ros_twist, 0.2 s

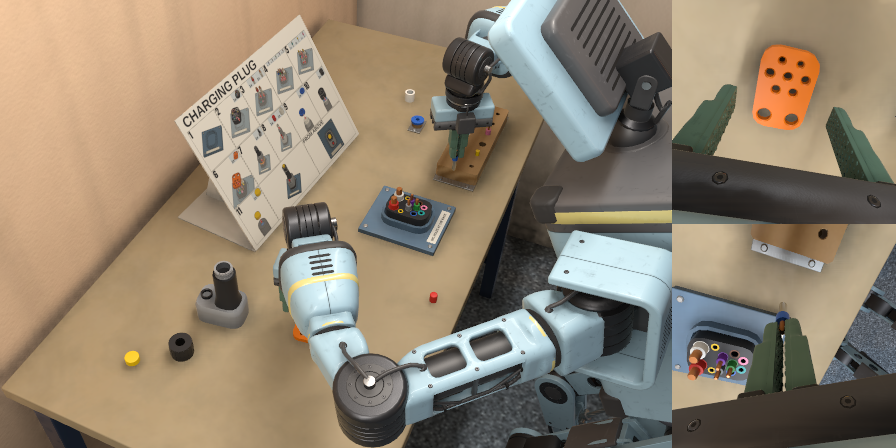R 430 -124 127, -1 -2 -100, -80 -60 2, 5. L 502 307 45, 0 -1 -100, 96 27 0, 76. Base. Camera 42 988 1091, 36 -60 -71, -86 -52 0

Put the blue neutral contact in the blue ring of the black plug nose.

right_twist: {linear: {x: 0.043, y: 0.235, z: 0.041}, angular: {x: 0.00, y: -0.02, z: 0.00}}
right_gripper: {position: 0.000}
left_twist: {linear: {x: 0.000, y: 0.000, z: 0.000}, angular: {x: 0.00, y: 0.00, z: 0.00}}
left_gripper: {position: 0.076}
cmd_vel: {linear: {x: 0.000, y: 0.000}, angular: {z: 0.00}}
